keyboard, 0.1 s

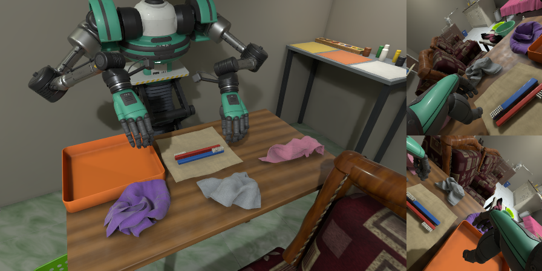R -174 406 592, 3 100 2, 56 0 -83, 61, tips 15 8 125, 21 84 125, 4 84 125, -12 84 122, -27 85 109. L 81 453 663, -3 100 -7, -24 6 97, 31, tips 15 -24 124, 21 -70 126, 4 -70 125, -12 -70 121, -28 -72 109. Base. Camera 541, 0 56 83, 100 -1 0

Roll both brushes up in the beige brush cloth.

R> d16 f6 s2 x8 thumb 0 1 0 index 0 -2 0 middle 0 -4 0 ring 0 -2 0 little 0 -2 0 L> d1 f4 s2
